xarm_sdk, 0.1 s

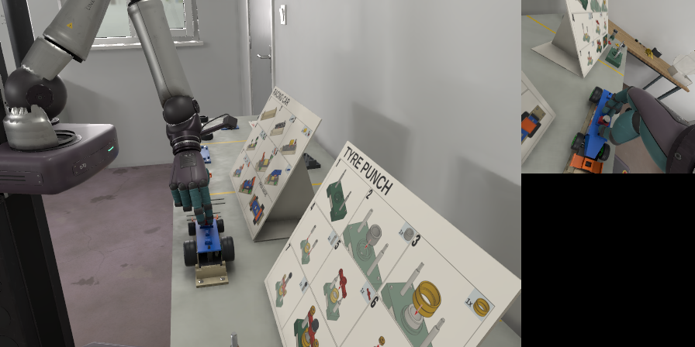R 411 -27 79, 14 -5 -99, 27 -96 9, 23, tips 15 28 124, 23 66 125, 7 66 125, -10 40 66, -21 39 60. Base. Camera 666 -820 482, -16 92 -35, 99 16 -3
arm.set_servo_cartesian([410.6, -27.2, 79.5, 175.0, -6.9, 16.0])
arm.set_gripper_position(206)
arm.move_thumb(15.0, 27.7, 124.2)
arm.move_index(23.3, 66.0, 125.3)
arm.move_middle(6.6, 65.9, 124.8)
arm.move_ring(-9.9, 39.8, 65.8)
arm.move_little(-21.4, 38.8, 59.6)
base.move(0.0, 0.0, 0.0)

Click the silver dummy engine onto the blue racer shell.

arm.set_servo_cartesian([409.1, -23.2, 113.9, 175.1, -6.6, 16.2])
arm.set_gripper_position(207)
arm.move_thumb(15.3, 28.4, 124.2)
arm.move_index(23.2, 66.1, 125.3)
arm.move_middle(6.6, 65.2, 124.6)
arm.move_ring(-9.9, 39.7, 65.7)
arm.move_little(-21.0, 39.2, 59.4)
base.move(-0.1, 0.1, 0.0)
